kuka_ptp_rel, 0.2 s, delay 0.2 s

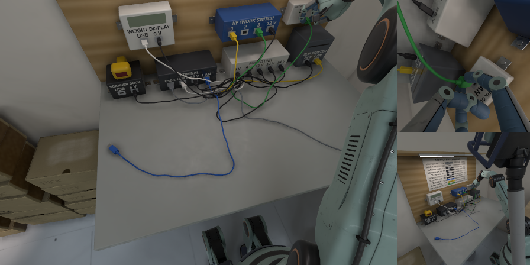R joints 39 35 50 36 57 -48, 641 -362 1032, 62 1 -78, 78 0 62, 20, tips 0 28 102, 13 1 145, -13 1 144. Torso joints 133. Base. Head -15 56. Camera 55 192 1371, 54 -14 -83, -26 -97 0

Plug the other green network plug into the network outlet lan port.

PTP_REL {A1 0.01, A2 0.36, A3 -0.60, A4 0.22, A5 0.20, A6 -0.08}
GRIP(5.9)
